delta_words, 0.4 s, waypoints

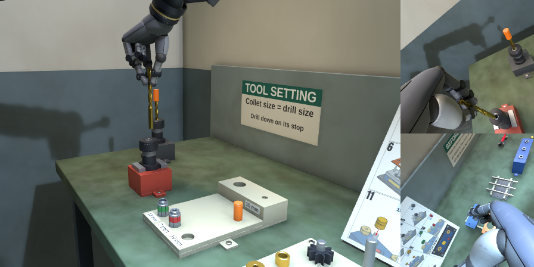R 296 -50 95, 32 66 68, 67 35 -65, 96, tips 15 -12 123, 21 106 124, 4 106 125, -13 107 122, -28 104 102. L -106 60 720, -5 100 4, 74 6 -66, 0, tips 15 -38 124, 24 -53 125, 6 -53 125, -10 -43 56, -22 -42 51. Camera 1169, 0 24 97, 100 -1 0

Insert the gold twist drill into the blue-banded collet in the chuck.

R right 0 L left 8 down 11 away 4 tipaway 1 ccw 2 close 1t500494498i499503499m500502499r500500500l500500501
